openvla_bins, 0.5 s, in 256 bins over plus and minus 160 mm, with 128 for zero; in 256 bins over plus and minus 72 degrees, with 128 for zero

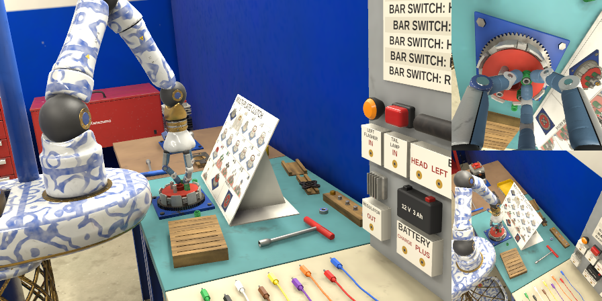R -123 83 1485, 9 96 27, 99 -10 1, 12, tips 0 -15 146, 12 7 145, -11 6 145. Base. Camera 1355, -9 -96 -28

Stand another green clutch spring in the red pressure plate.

128 128 128 128 128 128 31 128 123 129 133 132 130 123 130 129 128 128 128
